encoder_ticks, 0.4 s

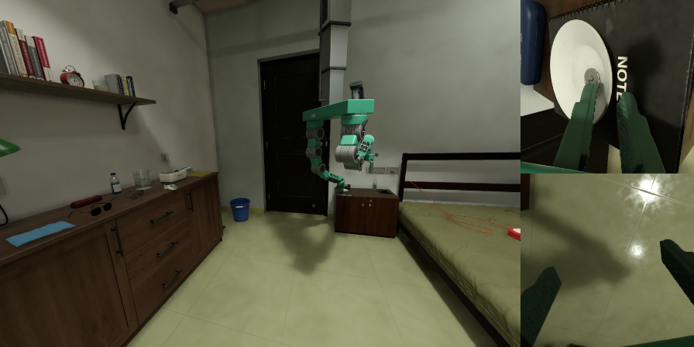R joints -36 -39 91 63 117 152 152, 330 2 830, 0 0 -100, 0 -100 0, 104. L joints 19 -5 14 58 133 34 134, 484 485 486, 51 51 -69, -49 -49 -72, 21. Torso joints 166. Base. Camera -835 -1279 1169, 21 96 -21, 97 -22 -5
1642,1601,3079,2764,3375,3776,3782,104,2268,1995,2202,2713,3559,2440,3573,21,166,0,0,2048

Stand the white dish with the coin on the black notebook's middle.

1641,1603,3080,2762,3375,3776,3782,104,2252,1909,2243,2802,3574,2491,3531,40,166,0,0,2048
